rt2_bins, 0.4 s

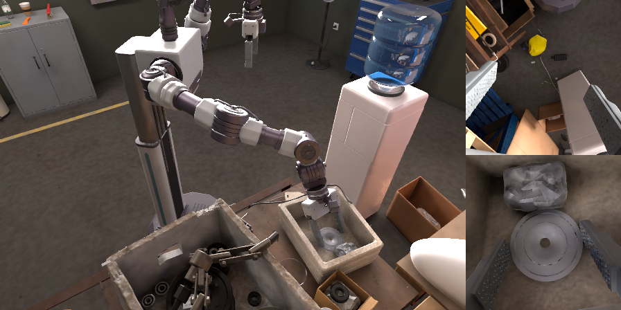R 717 -494 37, 41 -40 -82, -69 -72 0, 81. L 376 -36 392, 0 0 -100, 0 100 0, 104. Camera 564 -1108 868, -18 73 -66, 97 22 -2

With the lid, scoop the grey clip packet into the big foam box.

0 130 126 133 128 128 128 90 128 128 128 128 128 128 0
